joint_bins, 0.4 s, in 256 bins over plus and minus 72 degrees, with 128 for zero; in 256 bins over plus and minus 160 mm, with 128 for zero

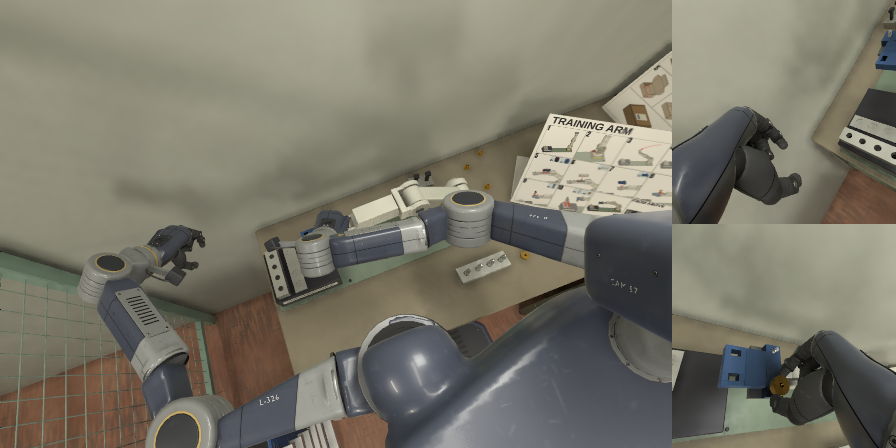R joints -47 71 -58 41 17 -103 101, 424 250 284, 0 0 -100, 90 -44 0, 14, tips 13 27 124, 15 66 126, 7 45 63, -10 43 56, -22 42 51. L joints 82 91 -91 55 124 -70 -62, 473 560 363, 0 -1 -100, -87 50 0, 21, tips 15 -22 124, 15 -72 125, 6 -43 74, -10 -40 66, -22 -39 60. Torso joints 708. Base. Camera 98 245 1065, 41 -3 -91, -34 -93 -13

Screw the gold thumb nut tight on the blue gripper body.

155 118 116 169 133 152 81 51 129 126 128 128 132 128 128 128 133 128 127 131 128 127 130 128 128 128 128 128 128 128 57 128 128 128 128 128 128 128 128 128 128 128 128 128 128 128 128 128 128 128
